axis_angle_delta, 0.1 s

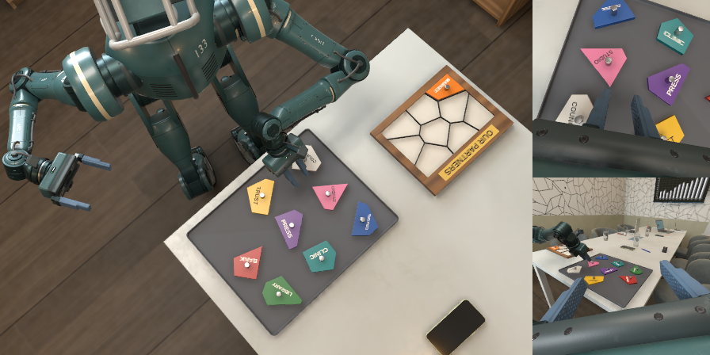R 263 -321 1025, 68 73 -7, 71 -64 28, 110. L 432 151 837, 52 16 -84, 29 -96 0, 32. Base. Camera 829 -30 2271, -29 7 -95, 46 88 -8

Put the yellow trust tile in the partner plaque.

right position: 0.0 0.0 0.0
left position: -1.9 -5.0 0.0; rotation: -0.13 0.25 -0.96 2.1
base: 0.0 0.0 0.0
